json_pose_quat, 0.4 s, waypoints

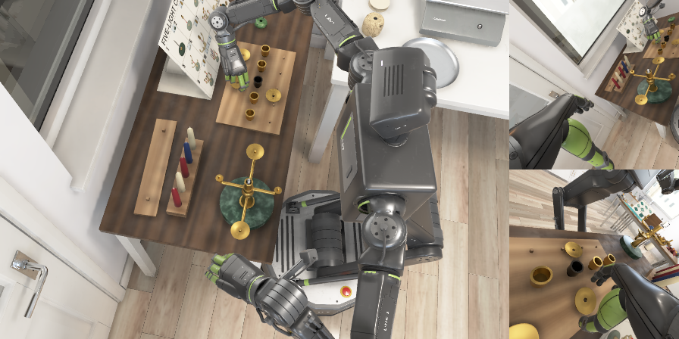R 382 -437 44, 1 0 -100, -44 90 0, 67, tips 15 6 125, 24 88 125, 7 88 125, -10 40 66, -21 39 60. L 361 323 400, 0 0 -100, -76 64 0, 96, tips 15 12 123, 21 -106 124, 4 -106 125, -13 -107 122, -28 -104 102. Base. Camera 382 533 1448, -4 -41 -91, -100 -1 5
{"right": {"position": [0.382, -0.437, 0.044], "rotation": [0.003, -0.227, 0.974, -0.001], "gripper": 0.067, "thumb": [0.015, 0.006, 0.125], "index": [0.024, 0.088, 0.125], "middle": [0.007, 0.088, 0.125], "ring": [-0.010, 0.040, 0.066], "little": [-0.021, 0.039, 0.060]}, "left": {"position": [0.361, 0.323, 0.400], "rotation": [0.000, -0.422, 0.907, 0.000], "gripper": 0.096, "thumb": [0.015, 0.012, 0.123], "index": [0.021, -0.106, 0.124], "middle": [0.004, -0.106, 0.125], "ring": [-0.013, -0.107, 0.122], "little": [-0.028, -0.104, 0.102]}, "base": [0.000, 0.000, 0.000]}

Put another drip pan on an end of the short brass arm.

{"right": {"position": [0.382, -0.438, 0.023], "gripper": 0.068, "middle": [0.007, 0.089, 0.125]}, "left": {"position": [0.361, 0.322, 0.400], "rotation": [0.001, -0.422, 0.907, -0.001]}}
